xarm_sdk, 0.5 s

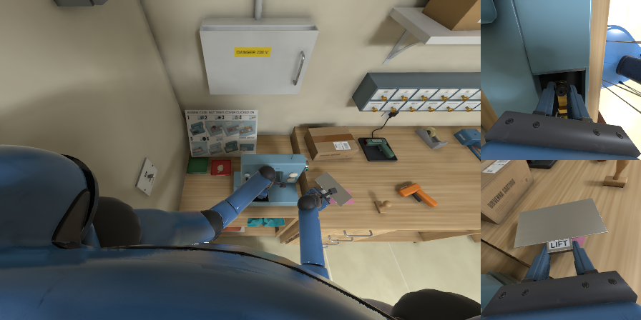R 506 -302 922, 56 -52 -65, -68 -73 0, 44. L 461 -4 866, 0 0 -100, -100 3 0, 27. Base. Head 15 57. Camera 98 17 1744, 52 14 -84, 25 -97 0
right.set_servo_cartesian([505.9, -302.4, 922.4, -179.8, -49.8, -43.0])
right.set_gripper_position(394)
left.set_servo_cartesian([461.3, -3.9, 865.6, -180.0, 0.3, -91.8])
left.set_gripper_position(246)
base.move(0.0, 0.0, 0.0)
head.move(14.7, 57.4)

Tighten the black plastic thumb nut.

right.set_servo_cartesian([505.8, -302.3, 922.8, -179.8, -50.0, -43.0])
right.set_gripper_position(304)
left.set_servo_cartesian([460.8, -4.3, 865.4, -180.1, 0.3, -74.3])
left.set_gripper_position(101)
base.move(-0.1, 0.0, 0.0)
head.move(14.6, 57.4)
